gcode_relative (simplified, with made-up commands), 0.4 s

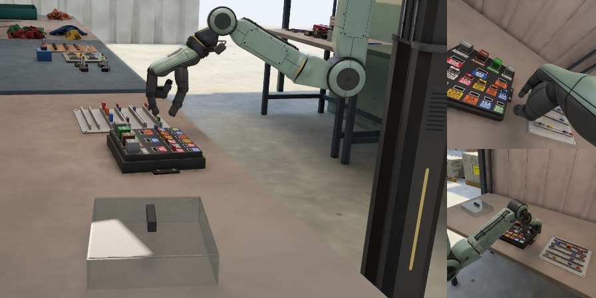R 538 50 932, 6 2 -100, 99 15 7, 10, tips 19 35 149, 21 77 150, 8 52 89, -13 49 79. Base. Camera 415 1462 1269, -2 -96 -29, -100 1 6

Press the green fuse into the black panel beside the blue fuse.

G91 G1 X16.3 Y-84.6 Z-1.4 A0.0 B-1.0 C-0.1 S9.9
